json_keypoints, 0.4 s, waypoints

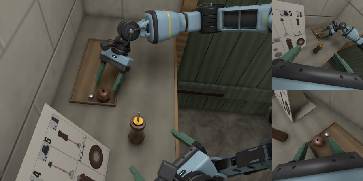R 588 -252 77, 31 61 -73, 89 -46 -1, 68. L 413 81 280, 47 -68 -56, -68 -68 25, 110. Base. Camera 462 279 766, 2 -60 -80, -99 -9 5
{"right": {"points": [550.6, -325.6, 164.2, 548.9, -232.0, 77.2, 626.8, -272.1, 76.7]}, "left": {"points": [356.7, 162.6, 348.2, 368.6, 36.7, 296.9, 457.6, 125.6, 264.0]}, "base": [0.0, 0.0, 0.000]}

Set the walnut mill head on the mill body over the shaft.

{"right": {"points": [561.4, -304.1, 119.3, 559.8, -210.6, 32.2, 637.6, -250.7, 31.8]}, "left": {"points": [356.8, 162.7, 348.0, 368.6, 36.8, 296.7, 457.6, 125.6, 263.8]}}
